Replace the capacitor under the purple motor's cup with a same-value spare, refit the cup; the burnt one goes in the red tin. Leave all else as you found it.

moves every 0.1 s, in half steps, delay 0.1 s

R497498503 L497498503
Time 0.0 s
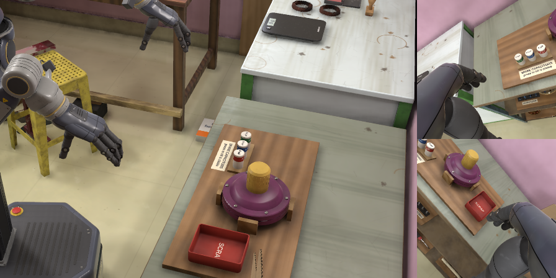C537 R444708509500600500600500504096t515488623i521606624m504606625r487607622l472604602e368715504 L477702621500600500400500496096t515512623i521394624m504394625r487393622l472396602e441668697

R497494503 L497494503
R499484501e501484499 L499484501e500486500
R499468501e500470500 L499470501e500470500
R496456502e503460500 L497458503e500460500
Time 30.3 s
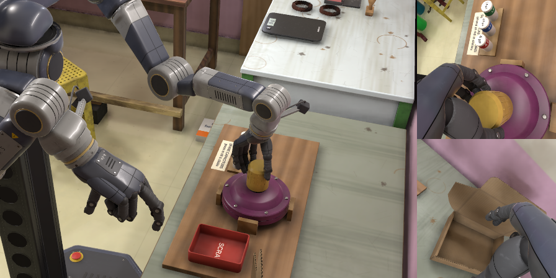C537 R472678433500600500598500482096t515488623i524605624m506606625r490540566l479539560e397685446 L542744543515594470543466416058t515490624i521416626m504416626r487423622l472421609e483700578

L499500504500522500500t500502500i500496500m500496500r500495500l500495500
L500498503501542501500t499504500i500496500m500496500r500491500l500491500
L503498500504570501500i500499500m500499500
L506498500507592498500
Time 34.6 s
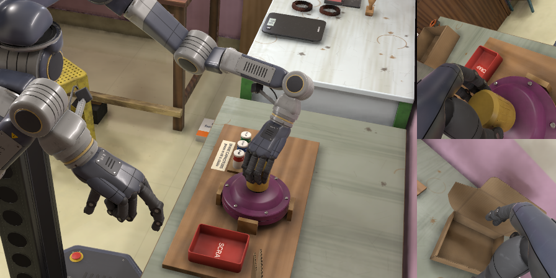C537 R472678433500600500598500482096t515488623i524605624m506606625r490540566l479539560e397685446 L541744543500600500560500580051t514486624i521420625m504419625r487424622l473422609e497696605

L497498500499430499500i499521496m500511498r500502500l500501500
L497498500499406499500t503469493i499520497r500503500l500503500e435568547
L497496500500396500500t502472494i499518497m501510498
L500496500500394500500t502477496i500516498m501509499
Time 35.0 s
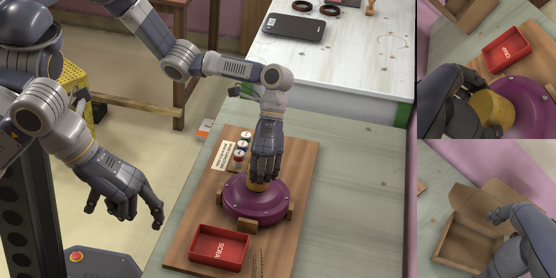C537 R472678433500600500598500482096t515488623i524605624m506606625r490540566l479539560e397684446 L541744543500600501499499600050t515485624i521420625m503419625r487426622l473425609e484710614

L500496500500392500500t501482497i500514498m501507499
L500496500499392499500t501486498i499512499m500506499
L500496500499394499500t500488499i499510499
L500496503500394500500t501489499
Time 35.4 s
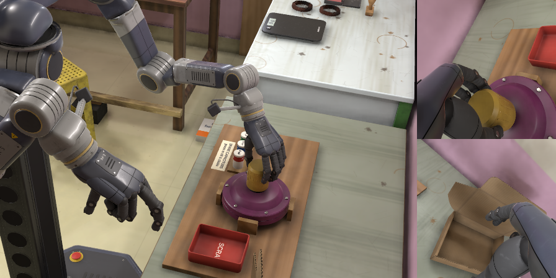C537 R472678433500600500598500482096t515488623i524605624m506606625r490540566l479539560e397685446 L541744543500600500434500575051t515486624i522420626m504418625r487426622l473425609e472717613

L500496503500392500500t501486499i499512499
L500496503500392500500t501484498m500507499
L502496504501392499500t500482497i499514498
L500496506503392500500
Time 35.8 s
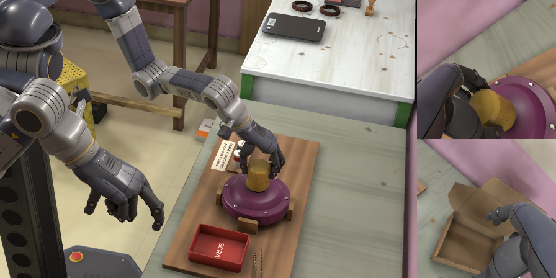C537 R472678433500600500598500482096t515488623i524605624m506606625r490540566l479539560e397684446 L541744542499600499400499503051t516486625i522420626m504419625r487427622l473425609e469719606

L500494506501392501500i499513498
L500494506500392500500t499483497
L499494507501392499500
L499494507500396500500
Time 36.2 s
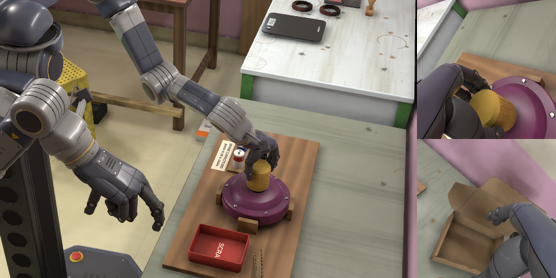C537 R472678433500600500598500482096t515488623i524605624m506606625r490540566l479539560e397684446 L542744542500600499430499429051t516487624i522421626m504420626r487427622l473425609e477710589

L497494506500416500500i499511499m501505499
L496494504500440500500
L497496503500468500500
hold
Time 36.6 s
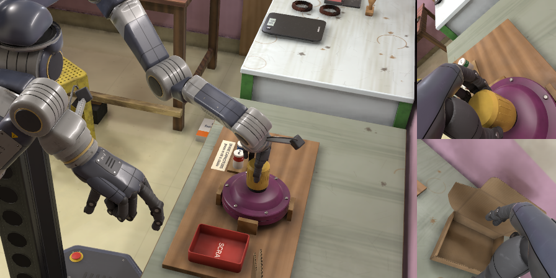C537 R472678433500600500598500482096t515488623i524605624m506606625r490540566l479539560e397684446 L542743543500600500479500402051t514487624i522421626m504420626r487427622l473425609e483697574

Lt501484498i499510498
hold
R500500506t500504501i500493501m500496500 L497498503500502500500m500505499
R508504518500498500500t500512501i500485501m500488500 L497484503500514500500t502483498
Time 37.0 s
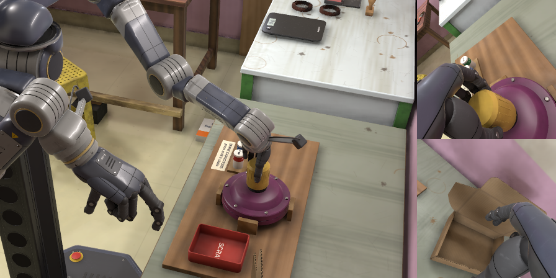C537 R472678433500600500598500482096t515488623i524605624m506606625r490540566l479539560e397684446 L542743543500600500480500402051t514487624i522421625m504419626r487427622l473425609e483696573

R518512536500496500500t500511501i500486501m500488500 L500468503500528500500
R534522558500494500500t500513500i500489500m500488500 L499456504500540500500t502481498i499512499m500506499e501522531
R546528577500492500500t500512500i500489500m500488500 L499446504500548500500i499511499r500503499
R549532586499492499500t500512500i500496500m500488500 L497442503499550501500t500482497i499510499
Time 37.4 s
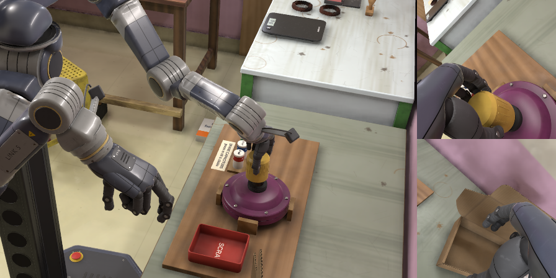C537 R478682443499600501599501485074t515502624i524589626m506592625r490540566l479539560e400687446 L542735543500600500458500409050t516486625i521422625m504419626r487425622l473425609e483700578

R550534587499490499500t500507500i500496500m500495500e536518503 L497442506500550500500t500484498i500507499r501504499
R550532584500490500500t500504500i500497500m500495500 L498446526500552500500t499487498i500505499m501505499r501502500
R550532584500490500500t500508500i500494500m500496500r500501499l500501499 L499450548500550500500t498490499i500503500m501504499
R550532587501490499500t500501500i500498500m500498500r500501500l500501500 L500466576500534500500t498492499i499502500r501502500
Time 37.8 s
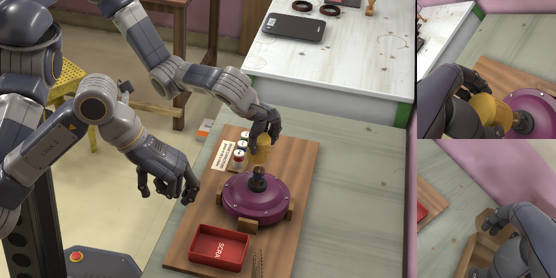C537 R490690461499600500600501492057t515511624i524582626m506583625r490540566l479539560e409691447 L542723547500600500426500433049t516486625i522424625m504419626r487425622l473425609e483705586

R550534587501492499500t500509499i500495499m500495499r500500499l500501499 L503484600500520500500t498493499i499501500r501504499
R552532586499492499500t500497500i500501500m500501500r500500501l500500501e555508505 L503494609500512500500t498493499m500504499
R550532584499490499500e558504505 L502494608500510500500t498492499
R549532583501490499500e561506510 L502494608500510500500t498488498i500503499r501503499
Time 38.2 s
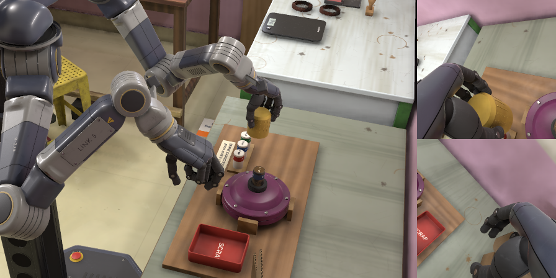C537 R503698482500600500600500500051t515514624i524580626m506581625r490540566l478539560e424694448 L543719571500600499416500446050t515487624i521424625m504420625r487425622l473425609e478714604

R550534584501492499500t500498500e566506514 L503494609500512500500t499486498i500504499m500504499
R550534584500492500500 L502494610501512501500t499486498m500505499
R549532586500490500500 L500496609503510500500
R550532584500490497500 L502496608501510499500
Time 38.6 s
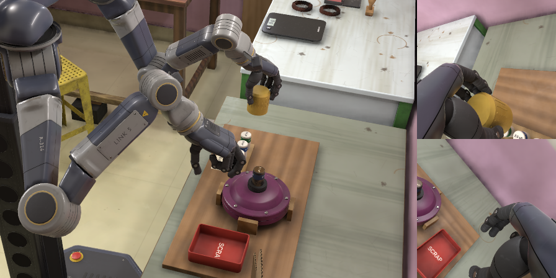C537 R513705498499600500600501506054t515512624i524581626m506582625r490540566l478539560e436694451 L544718592500600500412499453049t515486624i521424625m504419625r487424621l473425609e472718612

R550534584500490497500 L502494608500510500500
R550534584501492499500e565496533 L503492609500510500500
R550534584500492500500 L502494608500510500500
R550532581499490499500 L502496608501510499500
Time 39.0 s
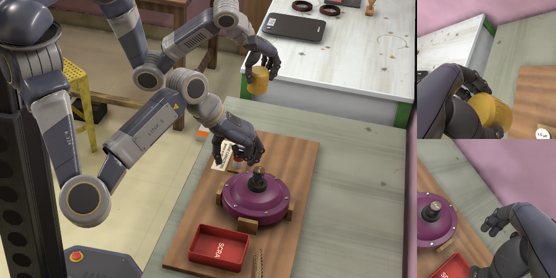C537 R525713517499600500599501513054t515512624i524581626m506582625r490540566l478539560e451695458 L545718615500600500408499460049t515486624i521424625m504419625r487424621l473425609e467720619

R550534581500490497500 L502494608501512499500e496498534
R549536580501492499500 L501494599500510500500
R546542577501492499500 L501494588500508500500
R538550562501490499500e531502540 L498496564501506499500
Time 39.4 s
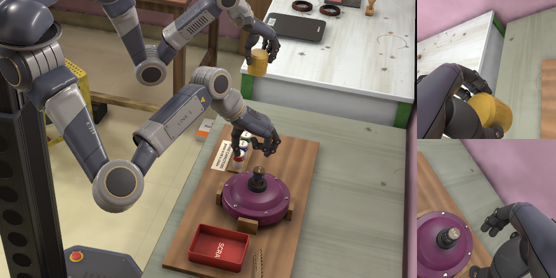C537 R536721535499600500598501521054t515512624i524581626m506582625r490540566l478539560e464694468 L545717638500600499405500467049t515486624i521424625m504419625r487424621l473425609e465720626

R527558544501490499500e515506528 L499496540501504499500
R515548519 L498496517
R503534503501498499500
R498516496501498499500
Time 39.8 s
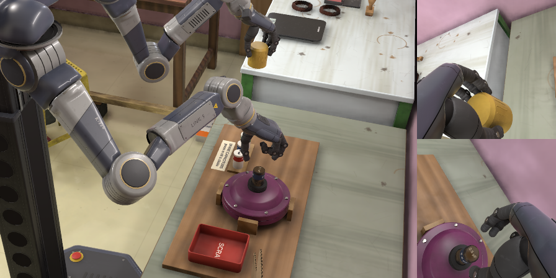C537 R541733544499600500597501526054t515512624i524581626m506582625r490540566l478539560e468695475 L546716646500600500405500470049t515486624i521424625m504419625r487424621l473425609e466719629

R498504496
hold
hold
L497498500500502500500
hold
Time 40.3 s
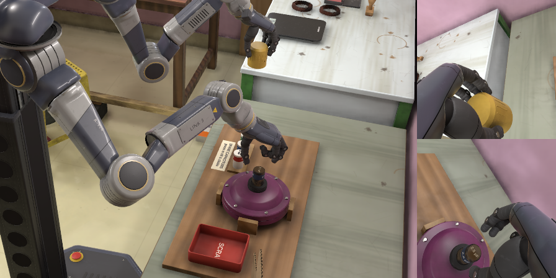C537 R541734543500600500596500527054t515512624i524581626m506582625r490540566l478539560e467697475 L546716646500600500405500470049t515486624i521424625m504419625r487424621l473425609e466719629

R497498497
L499498499
R496498499
hold
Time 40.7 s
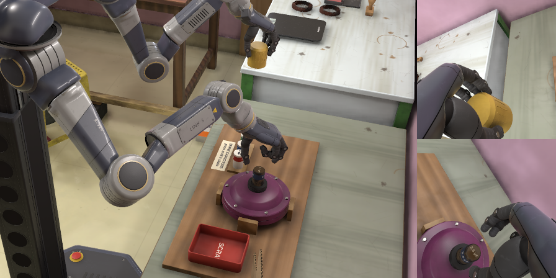C537 R541734543500600500596500527054t515512624i524581626m506582625r490540566l478539560e467697475 L546716646500600500404500471049t515486624i521424625m504419625r487424621l473425609e466719629

hold
R499516499t500504500i500497500m500496500
R498534496t500510499i500496499m500496499r500500499l501500499
R498546496t500503500i500497500m500497500l501500500 Lt498487498
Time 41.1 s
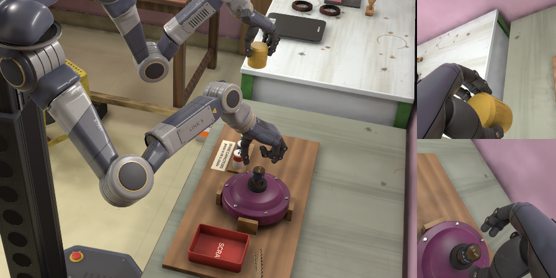C537 R541735543500600500596500527053t515513624i524580626m506581625r490540566l478539560e467697475 L546716646500600500404500471049t515486624i521424625m504419625r487424621l473425609e466719629

R499550499t500510499i499494499m500495499l500500499
R499540499t500497500i500500501m500499500
R497526500i500501500e496504502
R497512500t500495501r500500501
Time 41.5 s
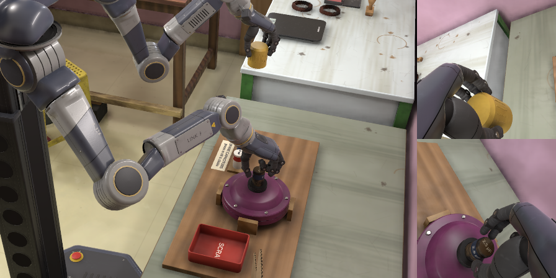C537 R542746543500600500596500527041t515520624i523576625m506576625r490540566l478539559e464701477 L546716646500600500404500471049t515486624i521424625m504419625r487424621l473425609e466719629

Rl501500501
hold
hold
Rt500509500i500492500m500492501
Rt500513500i500488500m500489501
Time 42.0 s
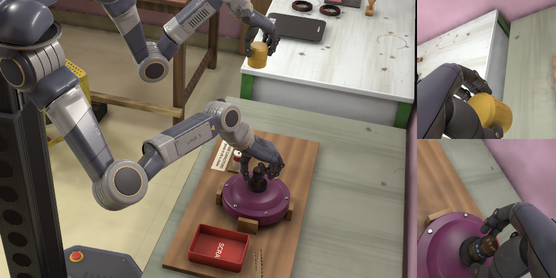C537 R541747543500600500596500527046t515516625i524577625m506577625r490540567l479539560e464701477 L546716646500600500404500471049t515486624i521424625m504419625r487424621l473425609e466719629

R499498499500498500500t500513500i500488500m500488500
Rt500504499i500498500m500498499r500500499
Rt501515495i499493498m500493497r500500498l500500498
Rt503530488i498487495m500487494r500500497
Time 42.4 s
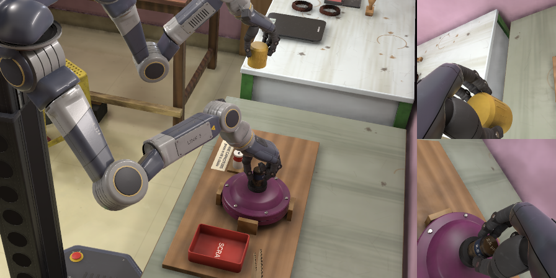C537 R542747543500600500596500528025t515527624i524567625m506567625r490540566l479539560e464701477 L546716646500600500404500471049t515486624i521424625m504419625r487424621l473425609e466719629

R497494500t504538483i498481493m499481492r500500497l500500497
R499486499499502499500t504536484r500500497
R499470499t504536484i497481494m499481492r500500497l501500497
R496456496t504536483r500500497
